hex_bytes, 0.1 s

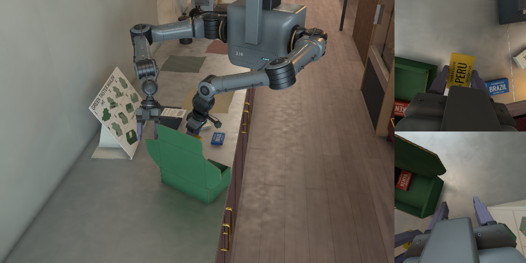R -244 917 1360, -7 86 -50, -99 0 14, 61. L -63 968 1429, -29 94 18, 54 1 84, 54. Base. Camera 1063, -2 55 84, 100 4 0

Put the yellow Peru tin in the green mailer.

8008008008008008005958007647A68627FD6D3881800800800
